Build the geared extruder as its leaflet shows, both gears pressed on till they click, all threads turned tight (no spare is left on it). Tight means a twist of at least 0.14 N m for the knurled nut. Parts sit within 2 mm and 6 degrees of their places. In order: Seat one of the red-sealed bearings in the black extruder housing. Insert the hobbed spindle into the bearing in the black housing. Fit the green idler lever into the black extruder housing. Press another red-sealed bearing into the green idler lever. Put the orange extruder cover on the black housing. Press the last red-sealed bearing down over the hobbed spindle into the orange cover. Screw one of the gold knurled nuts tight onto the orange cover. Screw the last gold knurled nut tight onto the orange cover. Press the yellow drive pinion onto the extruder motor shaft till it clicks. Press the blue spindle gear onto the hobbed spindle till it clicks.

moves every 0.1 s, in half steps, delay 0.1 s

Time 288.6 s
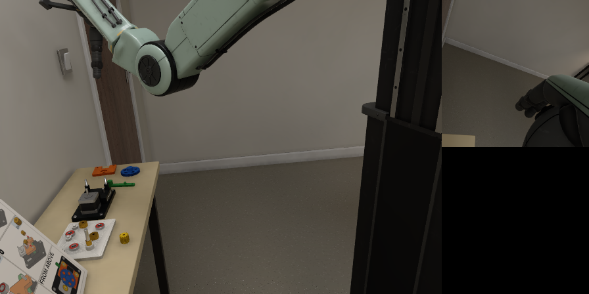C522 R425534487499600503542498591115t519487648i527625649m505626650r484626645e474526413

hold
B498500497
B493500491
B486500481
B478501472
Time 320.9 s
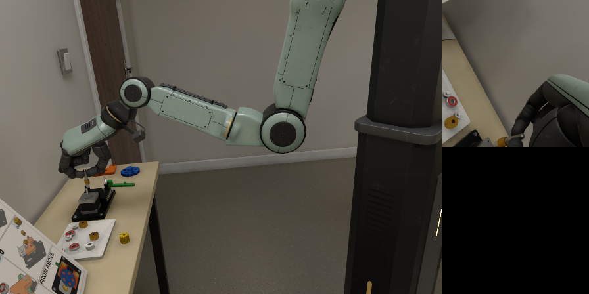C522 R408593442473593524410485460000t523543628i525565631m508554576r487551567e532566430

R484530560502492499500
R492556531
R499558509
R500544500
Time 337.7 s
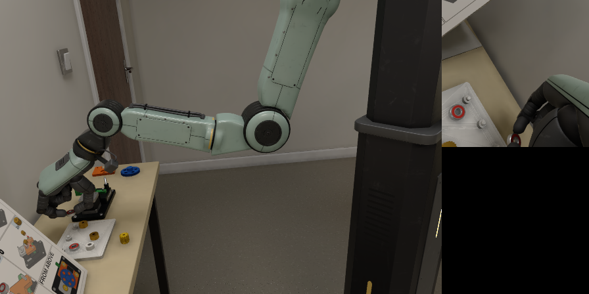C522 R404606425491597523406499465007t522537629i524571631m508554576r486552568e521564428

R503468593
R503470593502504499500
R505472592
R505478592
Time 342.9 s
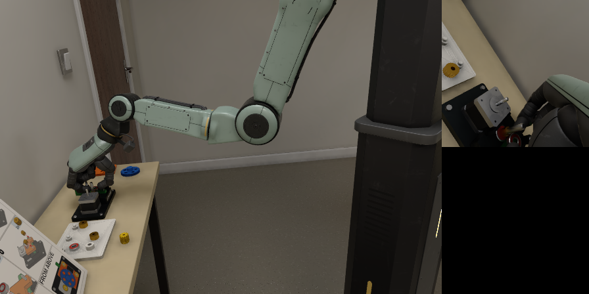C522 R405613457493597523405500468008t523536629i524572631m508554576r486552568e519563436

Rt501495501
hold
Rt501497501
hold
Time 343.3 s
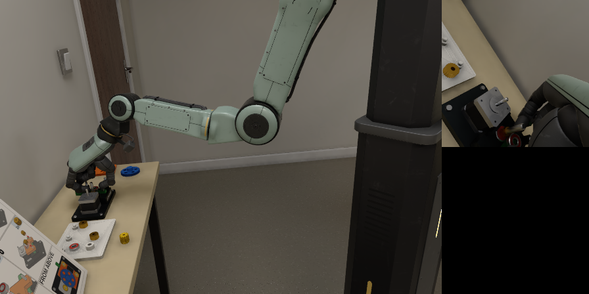C522 R405612457493597523405500468014t524532630i524575632m508554576r486552568e519563436

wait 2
R500500500
R500498500t500499500
R501492502
R501486502t500501500i500501500m500499502r500499502
R500488500t499504499i500502499m500499506r500498506
Rt499505499i500501499m500498509r500499506
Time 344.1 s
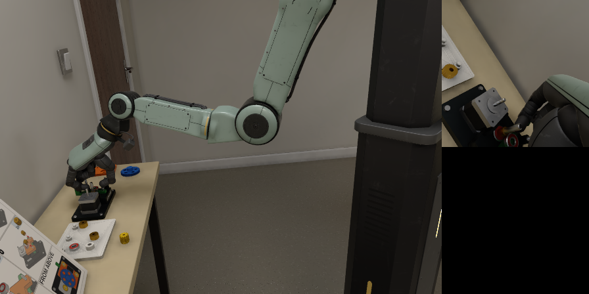C522 R405610457493597523405500468013t524532630i523575632m508553577r486551569e519563436

Rt499504499m500499509r500499507
Rm500500506r501499506
R500500500500502500500t499500500i500498500m500501504r501498505
R501500502501510502500t500503500i501495500
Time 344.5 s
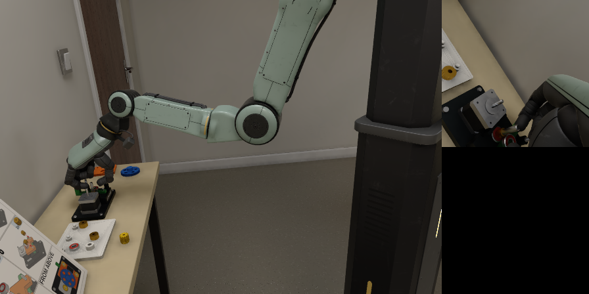C522 R405610457493597523405500468009t523536629i523576631m508552588r486549578e519563436

R504500505500520506500t500504500i501495500
R505500507498526507500t500504500
R504502509498530507500
R503502507500526506500t500502500
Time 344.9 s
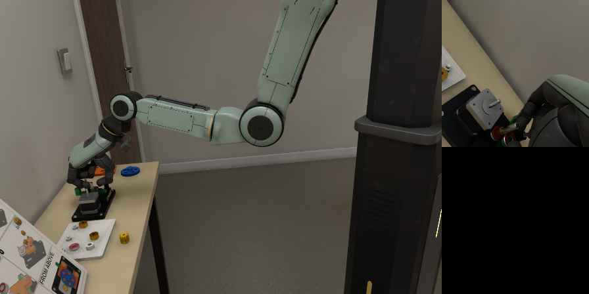C522 R406610458493597524401496484003t522540629i524571631m508553589r487548580e523564434

R501500504500518506500t500499499i500498499
R501500502501510504500t500501498i500496498m500500498r500501498
Rt500501500i499500500m500500501r500501500
Ri500499500m500500501
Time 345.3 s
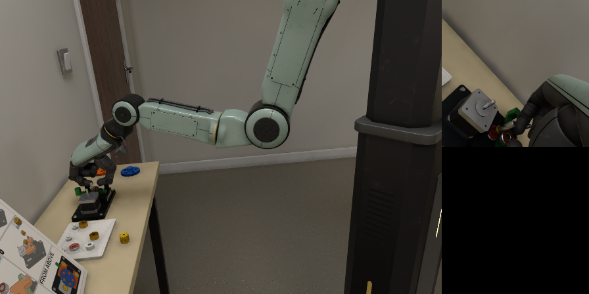C522 R406610459492597525400493496001t522540628i524569630m508553589r487548579e524564433

Rt500500501i500502501r500500501
Rt500501500
R503506501
R503514501
R500516500
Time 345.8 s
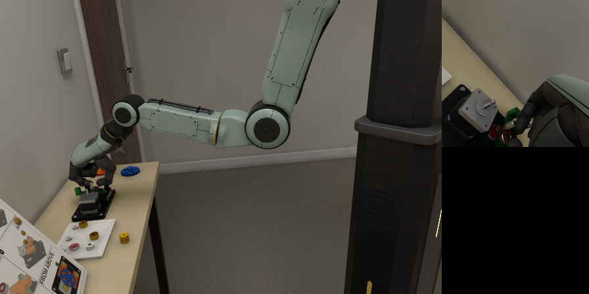C522 R406611459492596525400493496000t523542628i525570630m508553589r487549579e524564433

R500518500499500498500
R500524500i499501501
R500530500i499500501
R501534502t501504500i500498501m500500498r500500498
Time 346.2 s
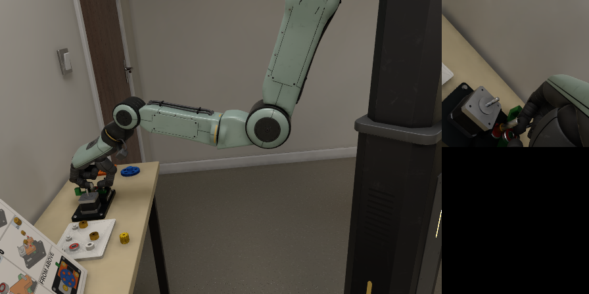C522 R406612459492597525400492496000t522541628i525569629m508553589r487549579e524564433

R503538501t501504500m500499496r500500496
R503538501i500499501
R501538502m500500496r500500497
Rm500500496r500500497
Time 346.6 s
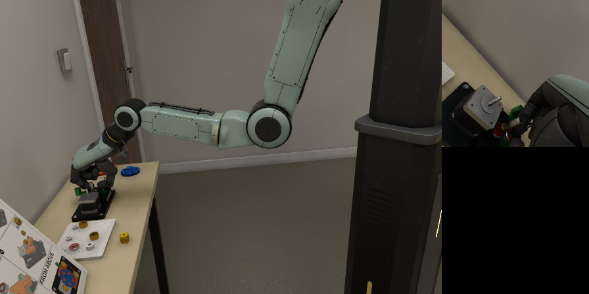C522 R406613459491597525400492496000t521542626i525568628m508552586r487549576e524564434

hold
R503532501
R503508501m500500498r500501499
R503478501
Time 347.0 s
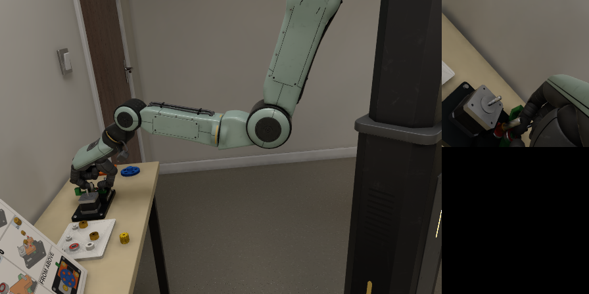C522 R406613459491597525400492496000t520542626i525568627m508552583r487549573e524564434

R501442502498500505500i500499501
R503414501496498512500t500498501i499502501m500500503r500499507
R506424500497496514500
R502450499496496512500t500498501
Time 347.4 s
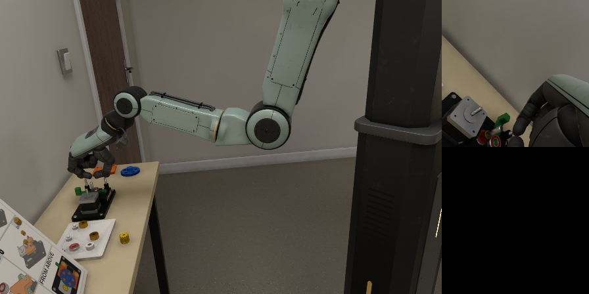C522 R406602459488597523401489495000t522544627i525568629m508552582r487549574e525565434

R498482501m500500503
hold
R500502500m500500503
Rm500500503
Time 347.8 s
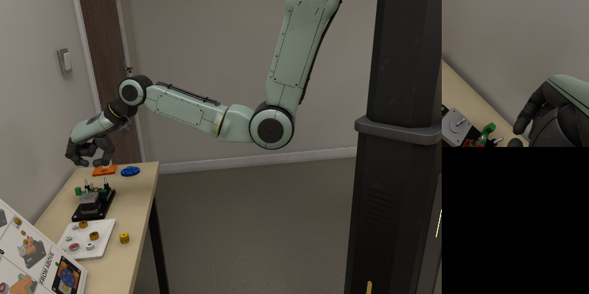C522 R406596459482596521402483494000t522542628i524570630m508552586r487549579e527565434

Ri500500501
Rt500495506i498507509
Rt500479517i496524518
Rt501464520i495543517
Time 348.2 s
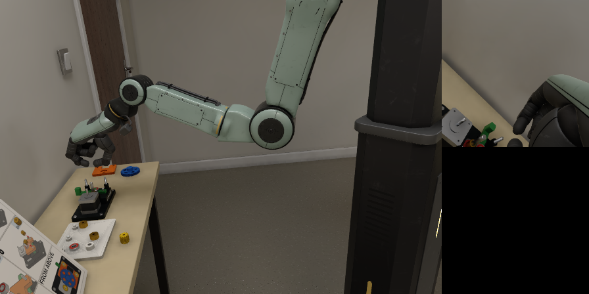C522 R406595459482596521402483494006t522539633i523575637m508552589r487549579e527565434

R500500500t496456512i498543507
Rt499469503
Rt498482498i501510498
hold
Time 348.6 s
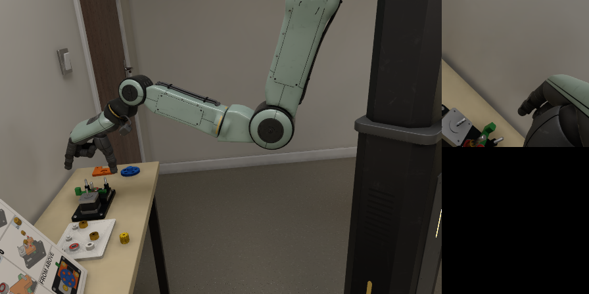C522 R406595459482596521402483494077t521492649i520623649m508552589r487549579e527565434

hold
hold
hold
hold
hold
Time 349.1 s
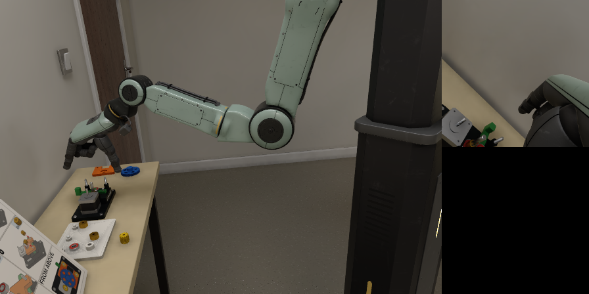C522 R406596459482596521402483494081t520487647i520623649m508552589r487549579e527565434

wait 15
R496510529499498509500t500507502i500498501
R491522559498494516500t500511501i500494501
R488530575495492519500t500513501i500491501
R486530582493492520500t499511500i499490500
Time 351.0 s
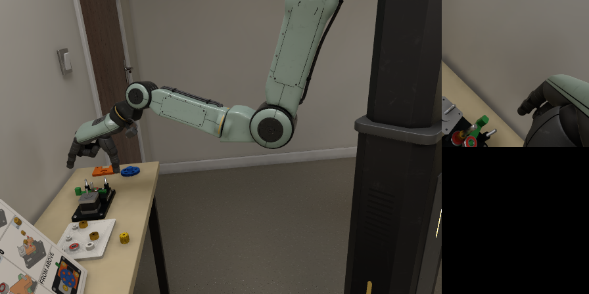C522 R404599467474595519403476491070t520496649i520618650m508552589r487549579e528565435

R484530587489492511500t499510500i499491500
R481528584487492499500t500510500i500491500
R482526575484494487500t500511500i500490500
R483524567483494479500t500511500i500490500
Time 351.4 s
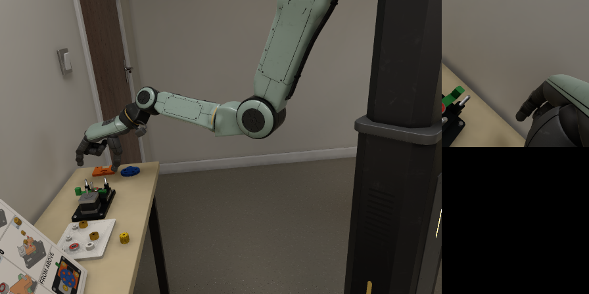C522 R400606486470595508405471488050t520510649i519605650m508552589r487549579e521562445

R484518558483494477500t500503500i500490500
R487514550484496474500t500502500i500496500
R489512543487496477500t500498500
R489510538488496481500t500504500i501496500m500500499r500500499
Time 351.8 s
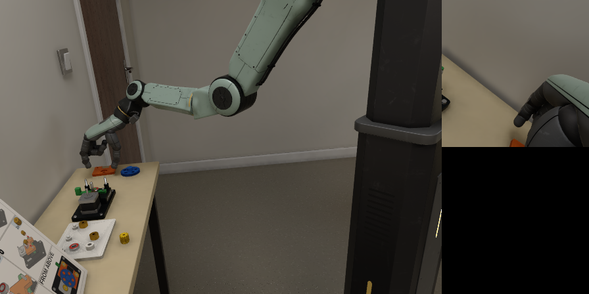C522 R397610498490599493402489486039t520516649i519596650m508552589r487549579e502548463

R489510532489496483500t500501500i500498500m499500501r500499500
R490510530490498485500t500502500i500498500
R495506521493498488500i500501500m500500501r500500501
R499502509t500501500
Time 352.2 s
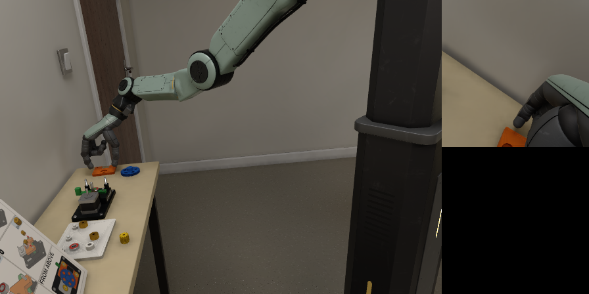C522 R395612504502599485401499484036t519518649i520593650m508552590r487548580e490534473

hold
hold
hold
R500514500
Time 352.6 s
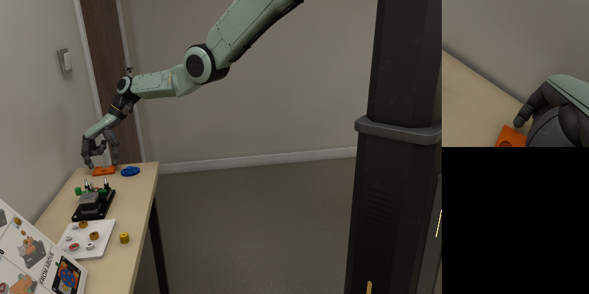C522 R396612505502599485401500484035t519518649i520594650m508552590r487548580e490533474

R498526501
R498518501
R500504500500502500500
R502500499
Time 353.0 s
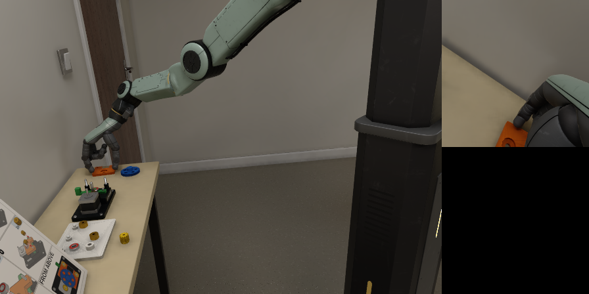C522 R395616505502599485401500485035t519518649i520594650m508552590r487548580e488531475

hold
Ri500499500
Rt500504500i500496500
Rt500505500i500495500
Rt500505500i500494500
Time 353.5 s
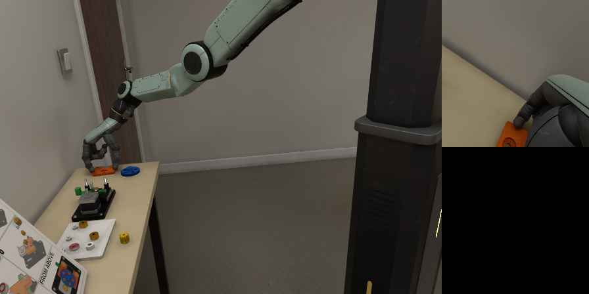C522 R395616505502599485401500485034t519519649i520592650m508552590r487548580e489532474

Rt500504500i500494500
Rt500502499i500496499
Rt501507499i501492499m500500497r500500497
Rt501513498i501487498m500499496r500500496
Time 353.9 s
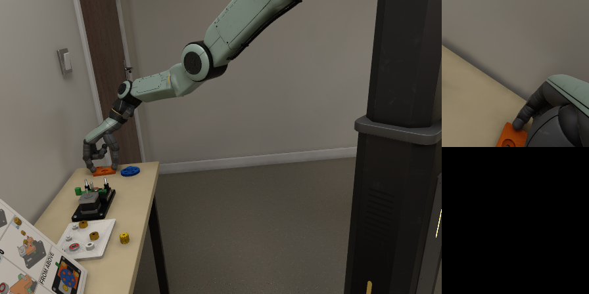C522 R395616505502599485401500485030t519521649i520589650m508552590r487548580e489532474

Rt501514498i501487498m500500496
Rm500500496r500500496
Rm500500496
Rm500500496r500500497
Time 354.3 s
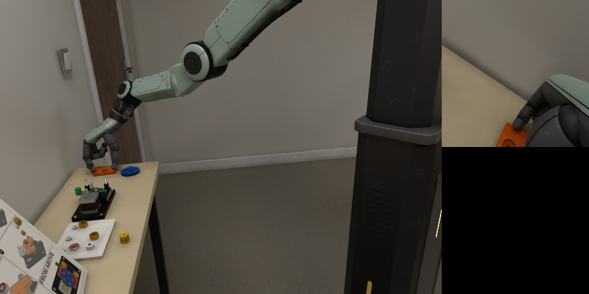C522 R395616505502599485401500485030t519521649i519589650m508552585r487549575e489532474

Rm500500496r500501497
hold
Rm500500496r500501497
R500482500
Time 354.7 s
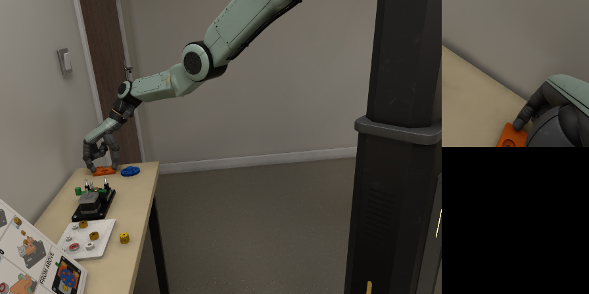C522 R395616505502599485401500485030t519521649i519589650m508552580r487549571e489532474

R499456498m500501498r500501497
R502450484
R508462465m500502499r499501498
R510472453500502500500
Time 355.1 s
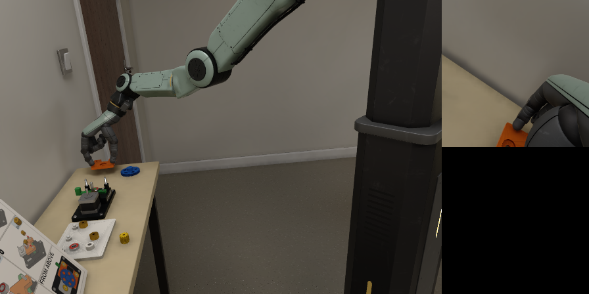C522 R395609503502599485401500485031t519521649i519589650m508553577r487551568e492536471

R512474446501504502500
R514478430501504502500
R518480418
R519480409500504500500
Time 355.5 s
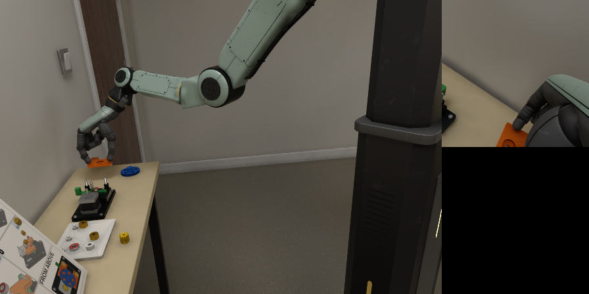C522 R398603491500599486401499487031t519521649i519589650m508554576r486551567e500548461

R519480405
R519480405497504499500
R518480407497504497500
R517482414497504497500
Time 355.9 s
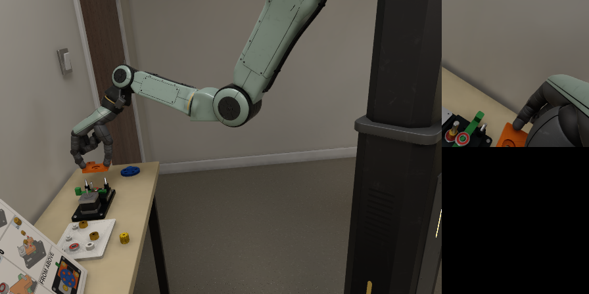C522 R403598470499599487400498491031t519521649i519589650m508554576r486551567e509556449

R513486427
R510500447497502499500
R506512470
R504512488499500498500
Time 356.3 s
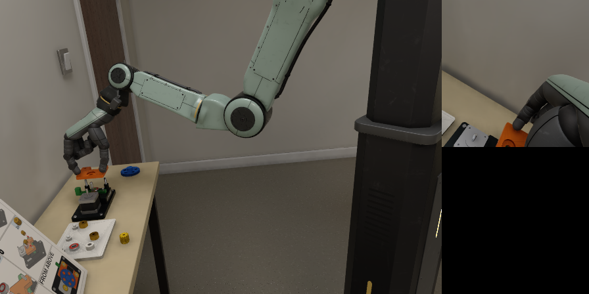C522 R406595454500599485400499493031t519521649i519589650m508554576r486551567e514560441

R501504497
hold
hold
R496502501498498501500
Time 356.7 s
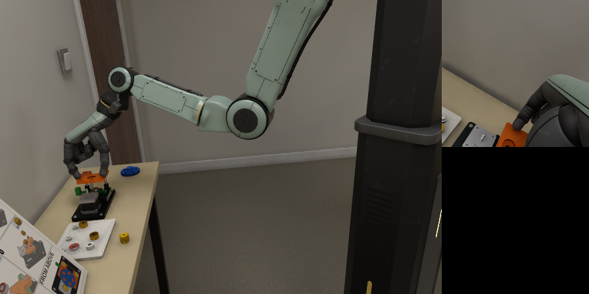C522 R406597452501599485400500493031t519521649i519589650m508554576r486551567e515561440

R492506501
hold
hold
hold
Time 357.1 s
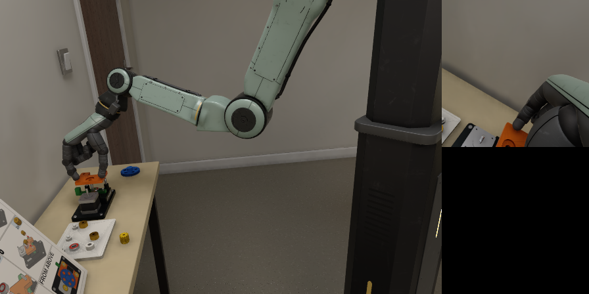C522 R405598452501599484400500493031t519521649i519589650m508554576r486551567e514560441

hold
hold
R503502501501500502500
R502506499
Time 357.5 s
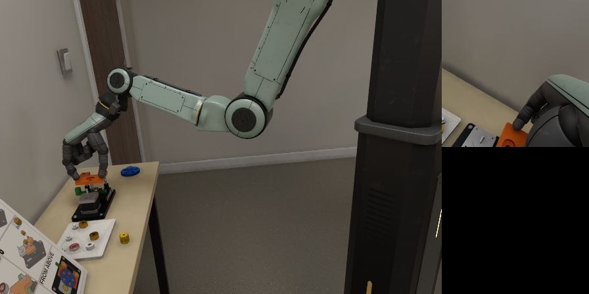C522 R405598452500599485400499493031t519521649i519589650m508554576r486551567e514560441

R500508500
R500506500
R500506500
R500508500
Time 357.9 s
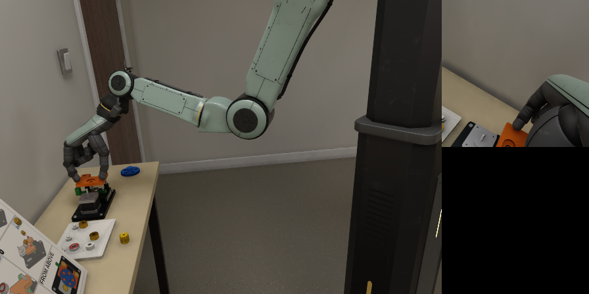C522 R406599452500599485400499493031t519521649i519589650m508554576r486551567e515561441

R500508500
R500508500
R500508500
R500508500
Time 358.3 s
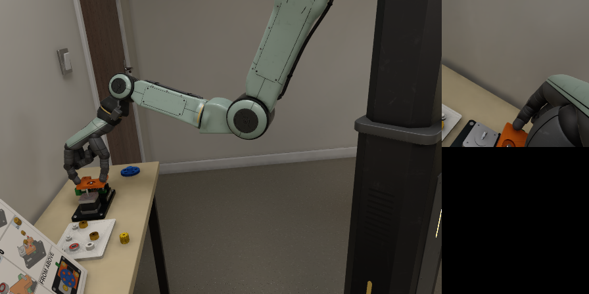C522 R405601452500599485400499493031t519521649i519589650m508554576r486551567e515561440

R500510500
R500510500
R500508500
R500508500
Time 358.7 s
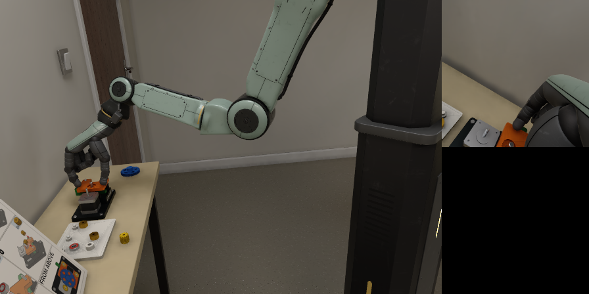C522 R405603452500599485400499493031t519521649i519589650m508554576r486551567e515561440

R502510499
R502510499
R500508500
hold
